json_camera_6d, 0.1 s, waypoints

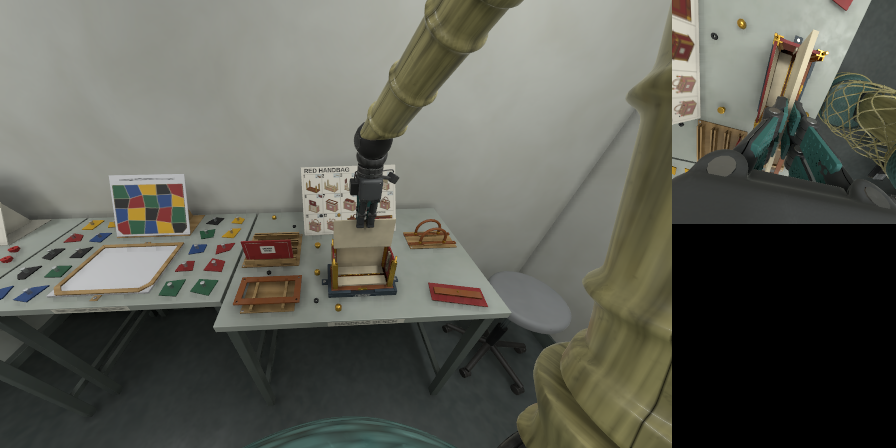R 84 -9 652, 0 80 60, 6 60 -80, 4. Base. Camera 648, 0 -80 -59
{"arm": {"position": [0.084, -0.009, 0.652], "rotation": [0.998, -0.032, 0.050, 0.060, 0.599, -0.798], "gripper": 0.004}, "base": [0.000, 0.000, 0.000]}

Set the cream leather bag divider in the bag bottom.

{"arm": {"position": [0.087, 0.003, 0.660], "rotation": [0.998, -0.036, 0.048, 0.060, 0.597, -0.800], "gripper": 0.000}, "base": [0.000, 0.000, -0.001]}
